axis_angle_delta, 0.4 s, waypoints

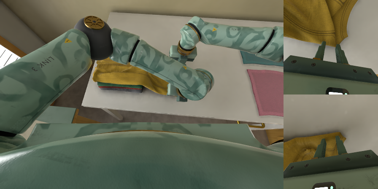R 500 -186 811, 5 -1 -100, -9 -100 0, 30. L 336 -163 816, 26 -4 -97, -9 -100 1, 30. Base. Head 0 69. Camera 145 0 1290, 36 0 -93, 0 -100 0

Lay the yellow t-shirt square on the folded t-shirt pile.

right position: -0.1 -0.1 -1.3
left position: 0.2 0.2 -1.1
base: 0.0 0.0 0.0
